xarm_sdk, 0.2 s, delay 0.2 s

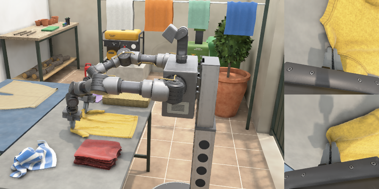R 698 -135 29, 14 21 -97, -99 3 -14, 3. L 697 93 27, 14 -21 -97, -99 -3 -13, 2. Base. Camera -21 1690 923, 16 -92 -37, -98 -18 1
right.set_servo_cartesian([697.9, -134.9, 28.6, -171.9, 11.9, -89.8])
right.set_gripper_position(20)
left.set_servo_cartesian([696.7, 92.6, 27.2, -172.1, -12.2, -89.8])
left.set_gripper_position(19)
base.move(0.0, 0.0, 0.0)

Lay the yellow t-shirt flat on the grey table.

right.set_servo_cartesian([698.1, -135.6, 28.4, -171.8, 12.1, -89.9])
right.set_gripper_position(136)
left.set_servo_cartesian([697.3, 93.0, 26.5, -172.1, -12.1, -89.8])
left.set_gripper_position(135)
base.move(-0.2, 0.0, 0.0)
